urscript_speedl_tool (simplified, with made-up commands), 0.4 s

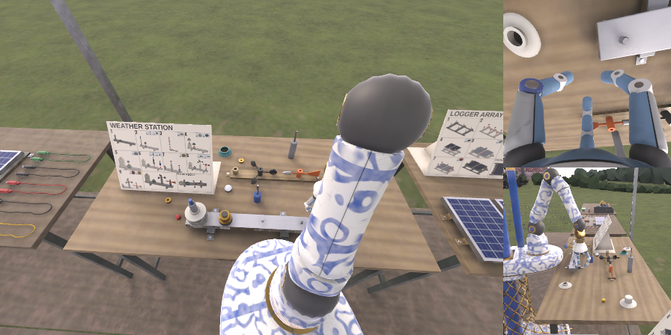R 252 669 364, 0 100 0, -73 0 69, 48, tips 0 -32 146, 28 16 147, -28 16 147. Base. Head -14 50. Camera 755, 0 77 64, 100 0 0

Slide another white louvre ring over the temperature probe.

speedl(in_tool([-0.027, -0.231, 0.057, 0.00, 0.02, 0.59]), a=5)
rq_move(169)
set_thumb([0.000, 0.000, 0.000])
set_index([0.000, 0.000, 0.000])
set_middle([0.000, 0.000, 0.000])
set_base([0.000, 0.000, 0.000])
set_head([0.00, 0.00])
